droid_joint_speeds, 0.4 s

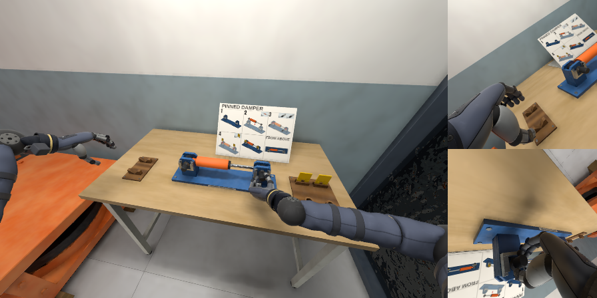R joints 59 51 -85 124 2 -58 -58, 565 -147 100, 99 -12 1, 8 61 -79, 25, tips 14 27 124, 24 67 125, 6 67 125, -10 43 55, -22 42 51. L joints 31 57 5 81 86 -74 -27, 579 478 203, 26 -25 -93, -88 34 -34, 62, tips 15 -9 124, 21 -86 125, 4 -85 125, -13 -86 121, -27 -88 109. Torso joints 663. Head 1 37. Camera 137 2 569, 80 2 -60, 2 -100 0

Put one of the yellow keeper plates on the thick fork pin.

[-0.06, 0.02, 0.01, 0.18, -0.05, -0.18, 0.07, 0.69, 0.002, -0.005, 0.000, 0.000, 0.005, 0.000, 0.001, 0.006, 0.000, 0.000, -0.007, 0.019, -0.001, -0.004, 0.013, 0.00, 0.00, 0.00, 0.00, 0.00, 0.00, 0.00, 0.36, 0.000, 0.000, 0.000, 0.000, 0.000, 0.000, 0.000, 0.000, 0.000, 0.000, 0.000, 0.000, 0.000, 0.000, 0.000, 0.000, 0.00, 0.00]
